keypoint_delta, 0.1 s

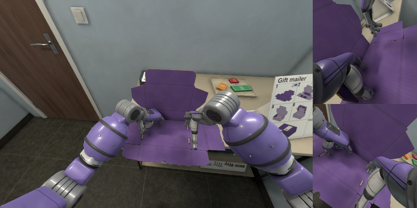R 140 452 269, -8 96 -27, 0 27 96, 96, tips 17 -31 114, 21 104 124, 4 89 118, -11 79 113. L -11 522 346, 0 100 1, -76 1 -66, 44, tips 15 -6 123, 20 -90 125, 5 -40 64, -10 -38 59. Base. Camera 1359, 0 72 70, 100 0 0

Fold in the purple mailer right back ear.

R454506495502493493512502489t500500500i500500500m500504503r500504503 L497513490504500500497500494t506502500i501505500m500500500r500500500 B500500500
